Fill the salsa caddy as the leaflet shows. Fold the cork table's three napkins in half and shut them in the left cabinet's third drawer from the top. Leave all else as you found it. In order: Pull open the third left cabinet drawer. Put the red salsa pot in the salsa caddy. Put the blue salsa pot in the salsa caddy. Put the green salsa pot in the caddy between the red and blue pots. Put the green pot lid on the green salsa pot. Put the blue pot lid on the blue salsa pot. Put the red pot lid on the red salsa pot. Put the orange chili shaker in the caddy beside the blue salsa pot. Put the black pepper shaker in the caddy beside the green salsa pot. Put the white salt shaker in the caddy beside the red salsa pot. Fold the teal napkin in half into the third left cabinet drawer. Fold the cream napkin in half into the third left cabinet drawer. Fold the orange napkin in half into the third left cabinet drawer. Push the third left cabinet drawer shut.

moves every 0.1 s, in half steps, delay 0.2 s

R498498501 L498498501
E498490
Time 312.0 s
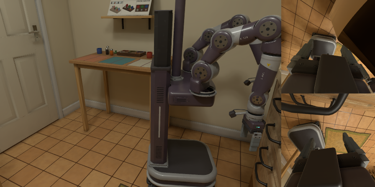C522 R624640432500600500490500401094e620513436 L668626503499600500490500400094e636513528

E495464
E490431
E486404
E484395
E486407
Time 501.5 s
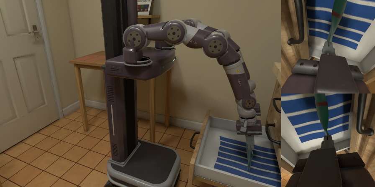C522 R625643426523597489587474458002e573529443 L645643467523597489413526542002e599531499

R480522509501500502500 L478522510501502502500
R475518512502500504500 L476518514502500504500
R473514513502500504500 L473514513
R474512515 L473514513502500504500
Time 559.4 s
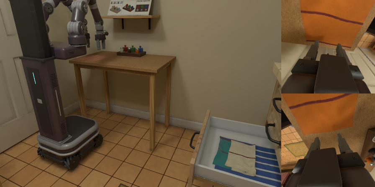C522 R411573697500600499546501589060e400463653 L369575718500600500455500411060e339464684

R496508497 L496508497
R493522499500500500497 L493522499500500500497
R491536500 L491536500
R489542501500498500500 L490542498
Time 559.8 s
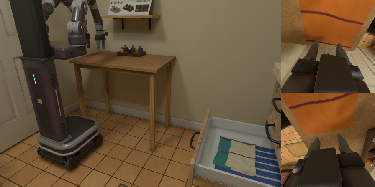C522 R410575696500600499546500589059e400463654 L369576718500600500455500411060e339464684

R489544501 L487546496500498500500
R488546499 L487544496
R488546499 L487544496
R488544499503498501497 L487544497500500500497
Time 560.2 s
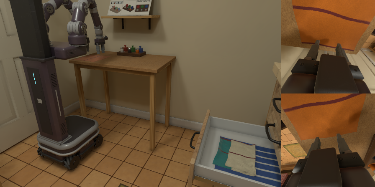C522 R408585697500600499545501589057e400470660 L366586717500600499456499410057e342470689

R490534498 L490536498
R493522499 L495524498
R495512498500500500500 L496510497
hold
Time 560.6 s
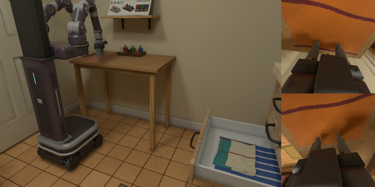C522 R406593697500600500544500590054e400474663 L364594717499600499456499410054e343474692

hold
hold
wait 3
R500502500 L499502498
R500504500 L499504498
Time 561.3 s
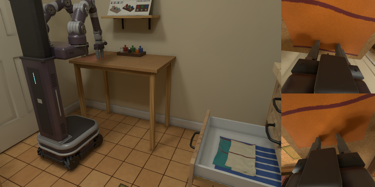C522 R406594697500600500544500590054e400475664 L364595717500600499456499410054e343475692

R501504497 L500504500
R501504497 L500504500
R499504498 L499504498
R499504498 L498504496
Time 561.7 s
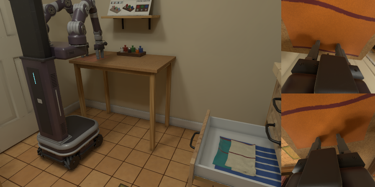C522 R406595697500600500544500590054e400476665 L364596717500600499456499410054e344476693

L499506498
hold
hold
L499504498
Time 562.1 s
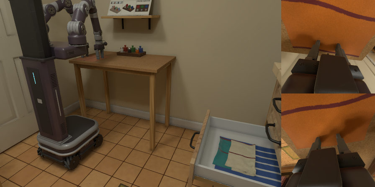C522 R406595697500600500544500590054e400476665 L364596717500600499456499410054e344476693

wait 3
R499504498500500500490 L499504498500498500490
R499504498500500500490 L499504498500498500490
L498502496500500500500
R499504498500500500503 L498504496500500500503
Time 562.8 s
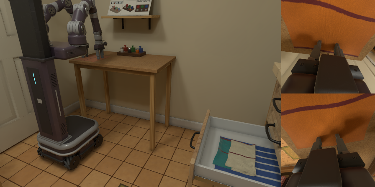C522 R406595697500600500544500590045e400476665 L364596717499600500456499410045e344476693

R499504498500500500496 L499504498500500500496
hold
hold
hold
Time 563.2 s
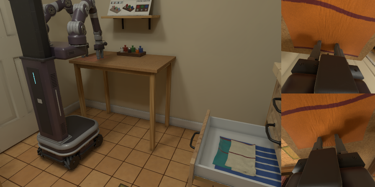C522 R406595697500600500544500590041e400476665 L364596717499600500456499410041e344476693

R499504498500500500492 L499504498500500500492
hold
R499502498
hold
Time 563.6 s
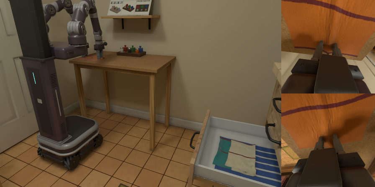C522 R406595697500600500544500590034e400476665 L364596717499600500456499410034e344476693

R499504498500500500495 L499502498500500500494
hold
L499504498
hold
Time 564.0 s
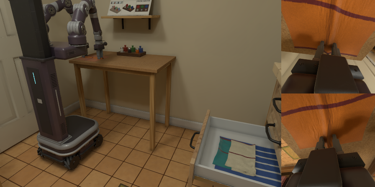C522 R406595697500600500544500590029e400476665 L364596717499600500456499410028e344476693

R499504498500498500492 L499504498500500500493
hold
hold
hold
R499504498501500502494 L499504498500500500494
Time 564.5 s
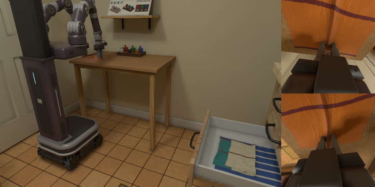C522 R406595697500600500544500590022e400476665 L364596717499600500456499410022e344476693

hold
R499504498500500500500
hold
R499504498500500500493 L499504498500500500493
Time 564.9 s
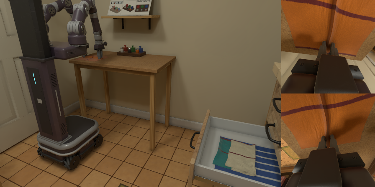C522 R406595697500600500544500590017e400476665 L364596717499600500456499410017e344476693

hold
hold
hold
R500502500500500500497 L499504498500500500496
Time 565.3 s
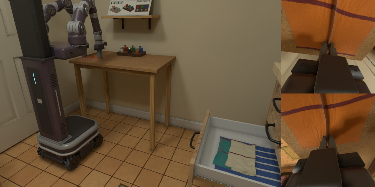C522 R406595697500600500544500590010e400476665 L364596717499600500456499410011e344476693

hold
R500504500500500500503 L499502498500500500503
L499504498
R499504498500500500495 L499504498500500500495
hold
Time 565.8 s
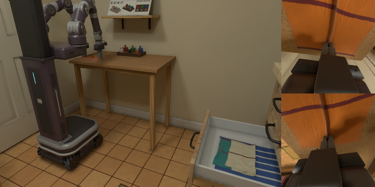C522 R406595697500600500544500590006e400476665 L364596717499600500456499410005e344476693

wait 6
R500502500
hold
hold
R500494500 L499496498
R500484500 L499486498
R499472498 L499472498
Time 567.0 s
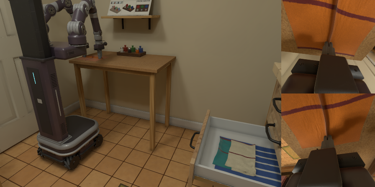C522 R406595697500600500544500590002e400476665 L364596717499600500456499410002e344476693

R498464496 L498462496
R499460498 L498460496
R499462498 L499462498
R499464498 L499462498
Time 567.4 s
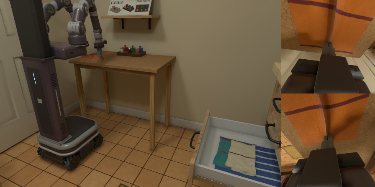C522 R406590697500600500544500590002e399473662 L364591717499600500456499410002e342473691

R500462500 L500460500
R500462500 L499462498
R499462498 L499462498
R499462498 L499462498
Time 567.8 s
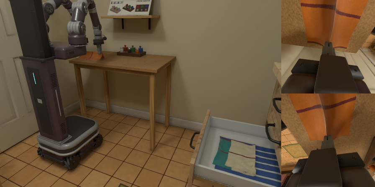C522 R406582697500600500544500590002e399468658 L364583717499600500456500410002e339467687

R500460500 L499462498
R499462498 L499462498
R499462498501500502500 L501460497
R499462498 L499462498499500498500
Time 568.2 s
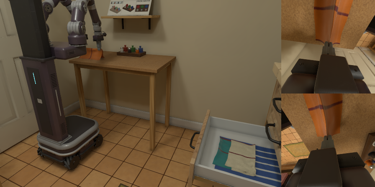C522 R406574698500600500544500590002e398463654 L364575717499600500456499410002e337463684

R499462498 L499462498
R499462498 L499462498
R500464500 L499462498
R499472498 L499470498
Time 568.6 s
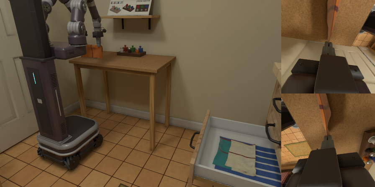C522 R406566697499600500544500590002e397459649 L364567717500600499456500410002e333459680

R499480498 L502478499
R499488498
L499496498
hold
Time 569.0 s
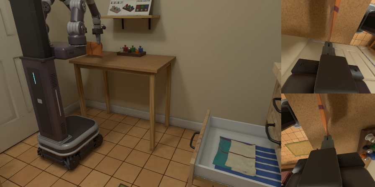C522 R406560697499600500544500590002e397456646 L364561717500600499456499410002e331456678

hold
hold
hold
hold
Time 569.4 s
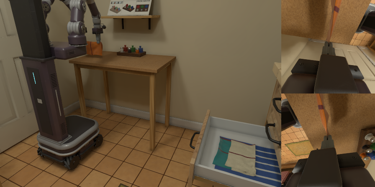C522 R406560697499600500544500590002e397456646 L364561717500600499456499410002e331456678

hold
hold
hold
B497498497
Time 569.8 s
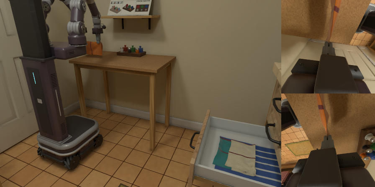C522 R406560697499600500544500590002e397456646 L364561717500600499456499410002e331456678

B487491490
B473482481
L501494488503500501500 B462474473
B456471468
